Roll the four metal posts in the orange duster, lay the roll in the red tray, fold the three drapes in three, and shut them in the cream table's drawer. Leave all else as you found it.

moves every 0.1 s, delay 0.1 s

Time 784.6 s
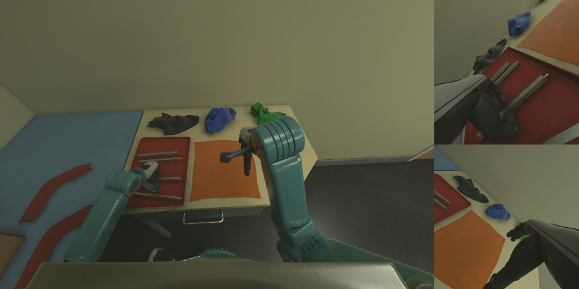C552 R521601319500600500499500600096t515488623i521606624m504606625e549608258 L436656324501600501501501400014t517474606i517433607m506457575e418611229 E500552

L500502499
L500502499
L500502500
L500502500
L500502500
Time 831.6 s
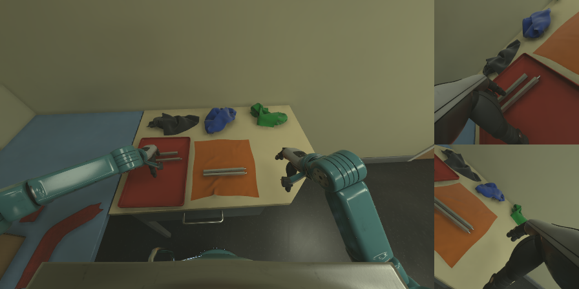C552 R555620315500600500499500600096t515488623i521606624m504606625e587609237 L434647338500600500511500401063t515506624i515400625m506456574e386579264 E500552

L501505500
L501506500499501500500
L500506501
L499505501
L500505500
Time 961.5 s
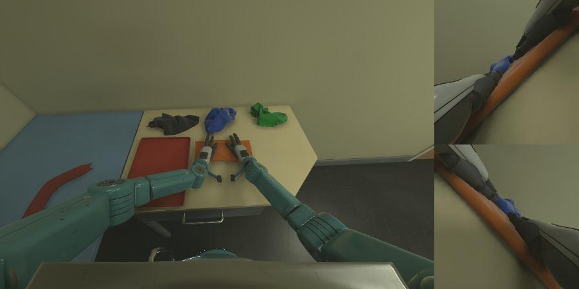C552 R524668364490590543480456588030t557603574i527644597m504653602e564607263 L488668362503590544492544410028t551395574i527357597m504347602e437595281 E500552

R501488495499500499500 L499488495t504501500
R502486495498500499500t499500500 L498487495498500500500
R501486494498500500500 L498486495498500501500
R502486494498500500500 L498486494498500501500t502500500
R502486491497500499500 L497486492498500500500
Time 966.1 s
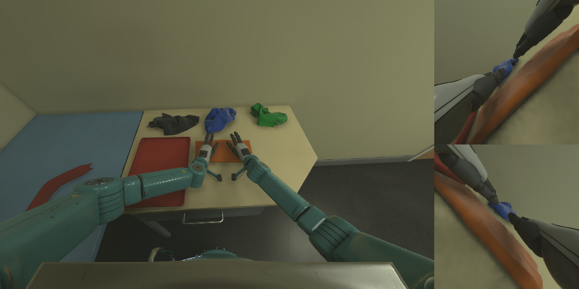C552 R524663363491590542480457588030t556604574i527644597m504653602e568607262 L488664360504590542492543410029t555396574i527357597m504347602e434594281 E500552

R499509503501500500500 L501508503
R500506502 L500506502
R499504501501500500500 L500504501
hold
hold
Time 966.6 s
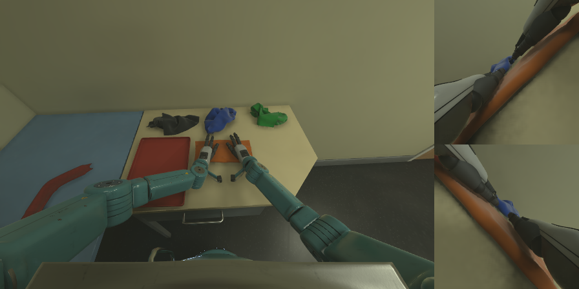C552 R523667364490590543480456587030t556604574i527644597m504653602e564607262 L488668361504590544492544411029t555396574i527357597m504347602e437595280 E500552

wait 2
R500501500 L500501500
R500502500 L500502500
R500503500 L500503500
L500503500
R500502499 L500503500
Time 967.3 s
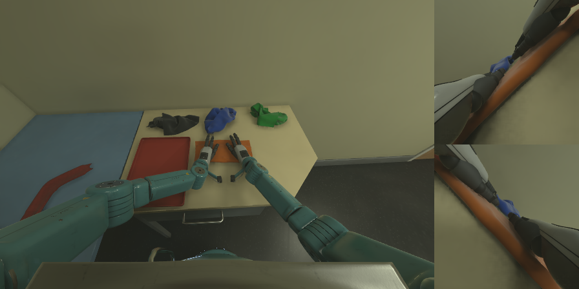C552 R523667364490590543480456587030t556604574i527644597m504653602e563608262 L488668361504590544492544411029t555396574i527357597m504347602e438595280 E500552

R500503499
R500503500 Lt499500500
R500503501 Lt500500501
hold
Rt499500500 Lt501500500
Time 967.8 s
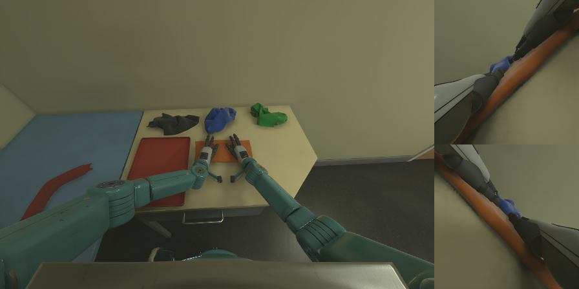C552 R523668364490590543480455587030t556604574i527644597m504653602e562608262 L489668362504590544492544411029t555396574i527357597m504347602e438595280 E500552

L499503500
Rt501500500
Rt502499500
R501501499t502499501 Lt500501501
R501501499t499500501 L499502499
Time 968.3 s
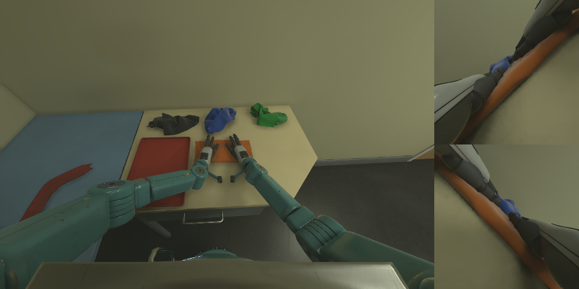C552 R523668364490590543480456587030t556604574i527644597m504653602e562608262 L489669362504590544492544411029t555395573i527357597m504347602e438595280 E500552

R501501497t501500501 L499502497
R500501495t498501501 L499502494t500501502
R500501493 L499502492t499500502
R501501491t499500501 L499502491t499500502
R501501490 L499503490t501501501
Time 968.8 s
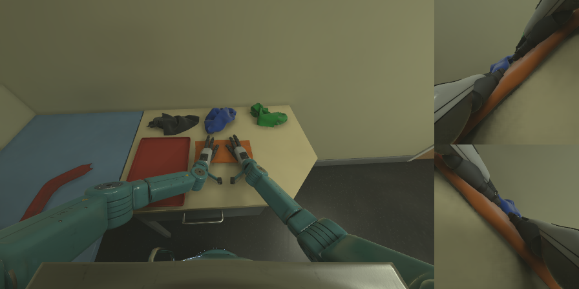C552 R523668361490590543480456587029t555604574i527644597m504653602e563609259 L489668359504590544492544411029t555396575i527357597m504347602e436596279 E500552

R501502490t500500501 L499502490
R500502491t501499500 L499502490t503501500
R500501490t499500501 L499502490t502501500
R501501490t496501501 L499502489
R501501490t494502501 L499502489
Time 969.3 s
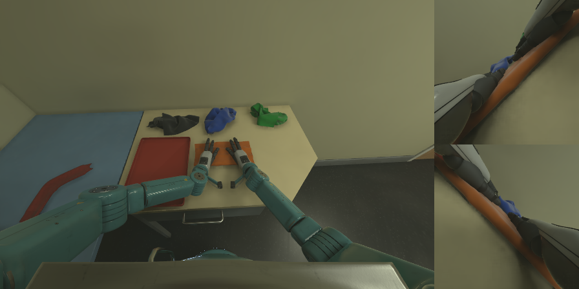C552 R523668356490590543480456587029t556604574i527644597m504653602e565610255 L489668354504590544492544410029t556396574i527357597m504347602e433597277 E500552

R500502490t497501500 L499503490
R500501490t498501500 L499502490
R500501490 L499502490
R500502490t502499500 L499503489
R501502491 L499503490t500500501
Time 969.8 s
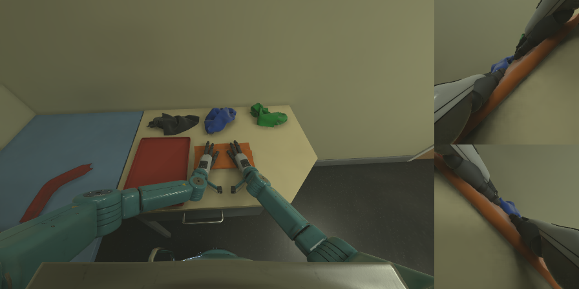C552 R523668352490590543480456588028t552605575i527644597m504653602e567612250 L489668349504590543492544410030t556397575i527357597m504347602e430599275 E500552

R500500491t503499500 L499501491
R500500491t505498500 L499501490t499500500
R500501490t505498500 L499502490
R500501491 L500502490501500500500
R500501491 L500502490
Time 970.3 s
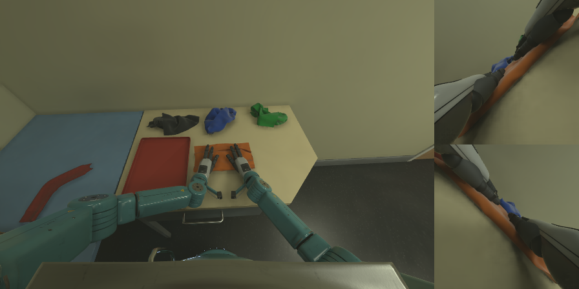C552 R523668346490590543480456587030t557603574i527644597m504653602e568613245 L489668344504590544492544411029t555396574i527357597m504347602e428600272 E500552

R500501491 L500502490
R500501490 L499502490500500501500
R501501490t500501500 L499502490
R501501491 L499502491
R500501491 L500502491
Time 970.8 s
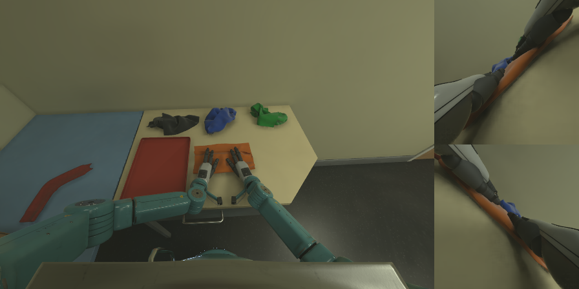C552 R523668341490590543480456587030t558603574i527644596m504653602e569613240 L489669339504589544492545411029t555396574i527357597m504347602e426601270 E500552

R500501491t498501501 L500501490
R500501491499500499500 L500501490
R500501491t499500501 L499502490499500501500
R500501491 L499502491t501501501
R500502490t500499501 L500502490t499500501i500501501
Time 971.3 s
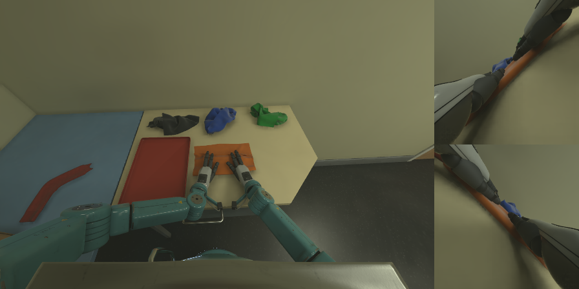C552 R523668337491590543480456588029t556604574i527644596m504653602e570613236 L489669334504590544492544411029t555396574i527356596m504347602e424602268 E500552

R500501491i500499501 L500502490499500500500
R500501491499500500500t499499501 L499502490t499501501i500501502
R500501491 L499501491t498501501
R500502490 L500501490t498500501
R500502490t500500501 L500502490499500501500t498500501i499502503
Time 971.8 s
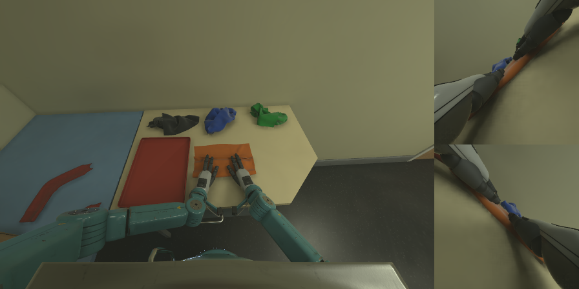C552 R523668332491590542480457588030t555604574i527644596m504653602e570613231 L489668330504590544492544410030t553396574i527355596m504347602e423603265 E500552

R500501491t499500501 L499502491t498499501
R500501492499500499500i500499502 L499502491i500502502
R500502493t500500501 L499502493i500503503
R500502495i501498502 L499502495i500503503
L499503497t501500500
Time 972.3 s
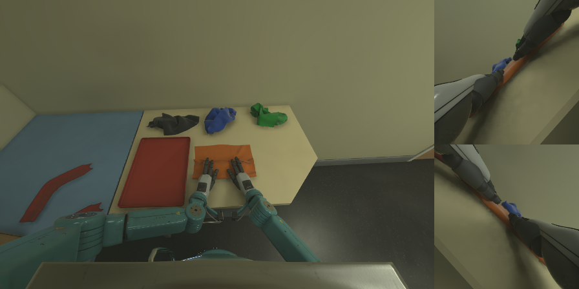C552 R524668328491590542480457588030t555604574i526645596m504653602e571613228 L489668326504590544492544410029t551395575i526356596m504347602e422604263 E500552

R500502499 Lt503501499i500503502
Rt501499501i500498503 Lt504501499i501502501
Rt502499501i500498503 Li501500500
Li501503501
Ri500497503 Li501503501
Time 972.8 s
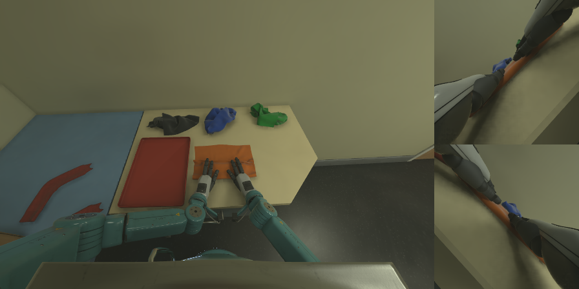C552 R524668327491590542480457588030t556604574i527644596m504653602e571613228 L489668325504590544492544411030t555396574i526355596m504347602e422604263 E500552

Rt501499501 Li501503501
Li500503502
hold
Li500503503
Lt501500501
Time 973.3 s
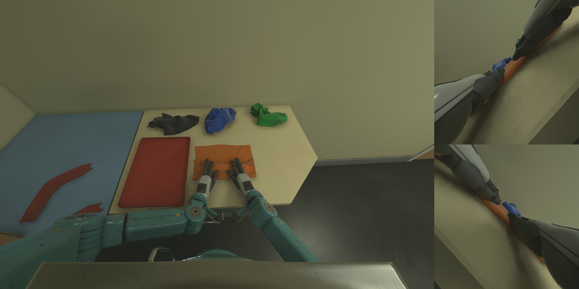C552 R524668327491590542480457588030t557603574i527644597m504653602e571613228 L489669325504590543492544410029t555396574i527357595m504347602e422604263 E500552

Li500503504
Rt499500501
Lt501501501i500503505
Rt500500501 Lt500501501i500504506
Rt501499500i499497503 Li500505506
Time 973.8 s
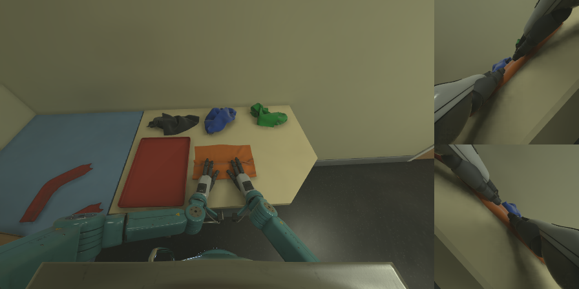C552 R524668327491590542480457588030t556604575i527643597m504653602e571613228 L489669325504590543492544410030t556396574i527356596m504347602e422604263 E500552

hold
Rt499500500
Li500504505
Ri500498502 Li500504505
Rt498500501 Li500503504
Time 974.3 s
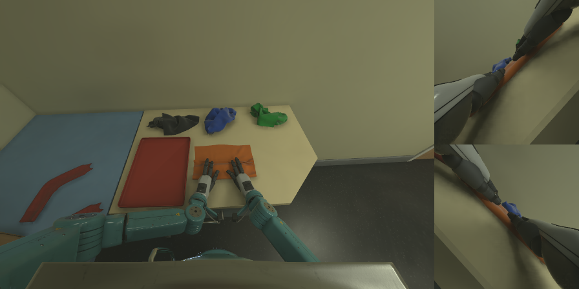C552 R524668327491590542480457588029t556604574i526643597m504653602e571613228 L489668325504590544492544410029t556396574i527357598m504347602e422604263 E500552

Rt500499501
Rt500499501
hold
Ri500499502
Li500502502
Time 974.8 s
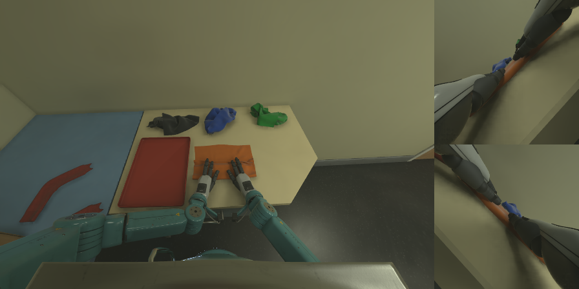C552 R523668327491590542480457588029t555604574i526643597m504653602e571613228 L489668325504590543492544410029t556396574i527358598m504347602e422604263 E500552

Rt500500501
hold
Li500501501
Lt499500500
Ri501498502
Lt498500501i499501501
Lt498500501
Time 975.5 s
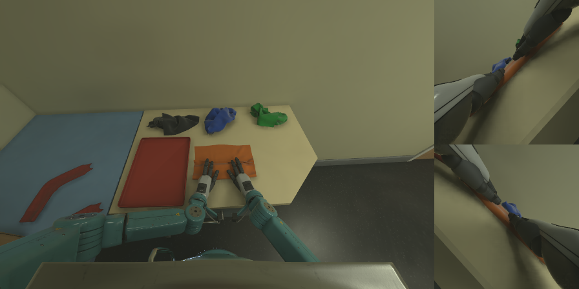C552 R524668327491590542480457588029t555604574i527643597m504653602e571613228 L489669325504590543492543410029t553396574i526357598m504347602e422604263 E500552

Lt497499501i500501501
Lt496499501
Li500501500
Ri500498502 Lt498500501
hold
Rt500500501 Li501500501
Li501499500
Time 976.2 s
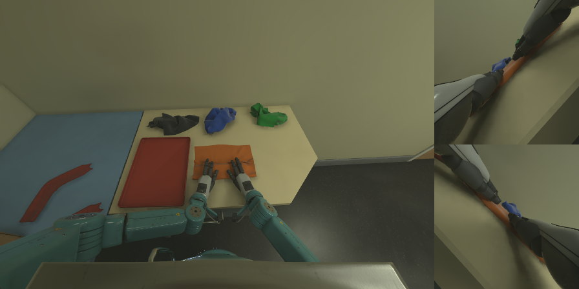C552 R524668327491590542480457588029t556604574i527643597m504653602e571613228 L489669325504590543492543410028t552395574i526357597m504347602e422604263 E500552

Li501500501
Rt499500501 Lt499501501
Rt497501501i500499502
hold
Rt498500501 Lt498500501i500501501
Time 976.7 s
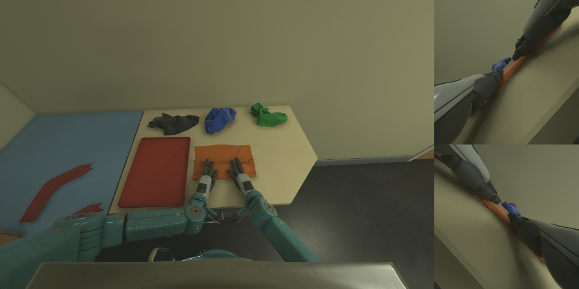C552 R523668327491590542480457588029t555604574i527644596m504653602e571613228 L489669325504590543492543410029t551395574i527356597m504347602e422604263 E500552

Rt500499501i500498502 Lt497499501
Rt502499500i500499501
Lt498500501
Ri500498502 Lt500501501
Ri500497502
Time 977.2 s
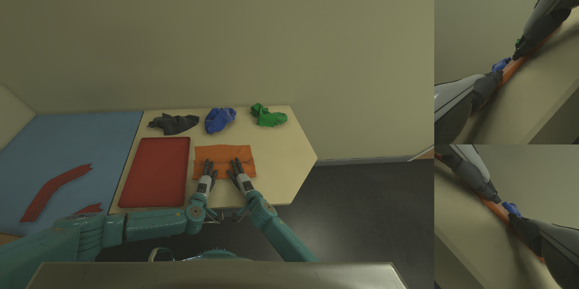C552 R523668327491590542480457588030t556604574i527644596m504653602e571613228 L489669325504590543492543410028t550394574i527356597m504347602e422604263 E500552

Rt501499501 Lt500501501
Lt499500501
R500501500i500498502 L499501500
R500500501i500498503 L499500500
R500498501499500500500 L499498501499500500500
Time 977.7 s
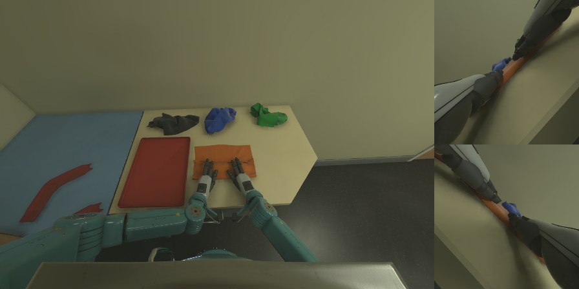C552 R524668327491590542480457588029t556604574i527643597m504653602e571613228 L489669325504590543492543410028t550395574i527357597m504347602e421604263 E500552

R500494502 L499495502t500501501
R500491503 L499492503499500500500t501501500
R499490504t499501500i500501500 L500490503t504500500
R499491506i500502498 L499491505499500501500t506501499i500499499
R499492509 L499494508
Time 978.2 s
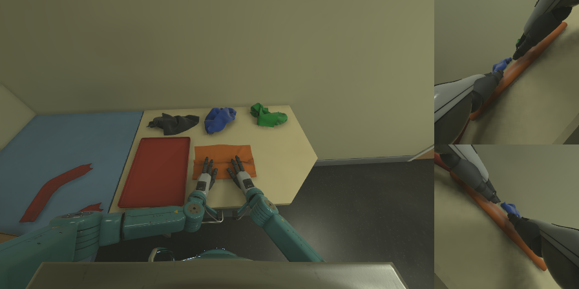C552 R523664329491591541480458589029t556604575i527643598m504653602e573613230 L488665326503591541492541409029t553396575i527357597m504347602e420603264 E500552

R500495513t500500499i500502497 L500496513
R500498517i500502497 L501498517
R500500520 L500500521
R500500522501500501500 L500501522501500499500e506495511
R500500522 L501501521
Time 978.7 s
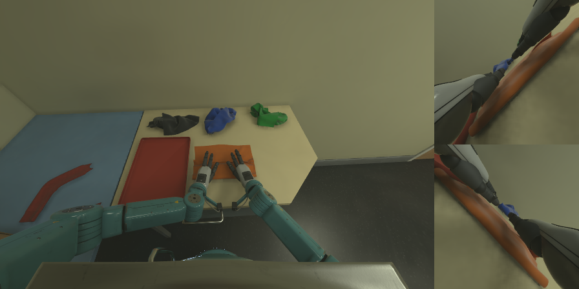C552 R523663337491591541480458588028t556604574i526641600m504653602e573613238 L488664334503591541492541409030t555396574i527356597m504347602e422601269 E500552

R500501520t499500500 L501501520
R500503516 L500503516
R500505511501500500500 L500504511501500500500
R500506506 L500506506
R500507503t499501500 L500507503
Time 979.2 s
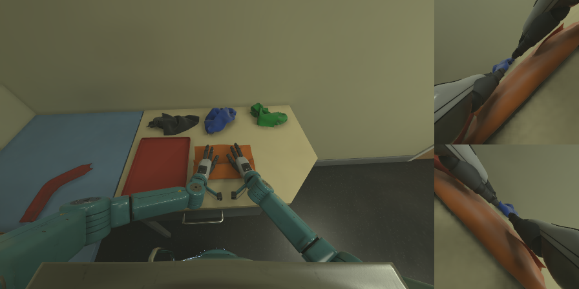C552 R523664345490590542481457588028t555604574i526641600m504653602e569612244 L488665343504590542492543410030t556396574i527356597m504347602e425600271 E500552

R500507502 L500507501
R500505501t500500501 L500506501
R500503501
Rt501500500
hold
